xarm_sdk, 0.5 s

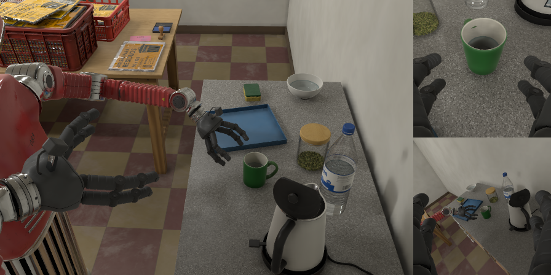R 389 -198 578, 58 79 -20, 72 -61 -33, 126, tips 18 -74 147, 18 74 147, -18 74 147, -18 -74 147. L 566 385 101, 73 -40 -55, -48 -88 0, 102, tips 18 59 147, 18 -58 147, -18 -58 147, -18 58 147. Camera 575 -693 1011, -7 78 -62, 100 7 -2
right.set_servo_cartesian([388.6, -197.6, 578.1, -121.5, -67.6, -6.8])
right.set_gripper_position(850)
right.move_thumb(18.4, -73.8, 146.7)
right.move_index(18.4, 73.6, 146.7)
right.move_middle(-18.4, 73.6, 146.7)
right.move_ring(-18.4, -73.6, 146.7)
left.set_servo_cartesian([566.0, 384.6, 101.2, -179.9, -56.3, -28.7])
left.set_gripper_position(685)
left.move_thumb(18.4, 59.3, 146.6)
left.move_index(18.4, -58.4, 146.8)
left.move_middle(-18.4, -58.4, 146.8)
left.move_ring(-18.4, 58.4, 146.8)

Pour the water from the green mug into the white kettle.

right.set_servo_cartesian([388.7, -197.6, 578.1, -121.5, -67.6, -6.8])
left.set_servo_cartesian([612.7, 356.8, 66.1, -180.0, -56.3, -28.6])
left.set_gripper_position(687)
left.move_thumb(18.4, 59.4, 146.6)
left.move_index(18.4, -58.7, 146.8)
left.move_middle(-18.4, -58.7, 146.8)
left.move_ring(-18.4, 58.7, 146.8)
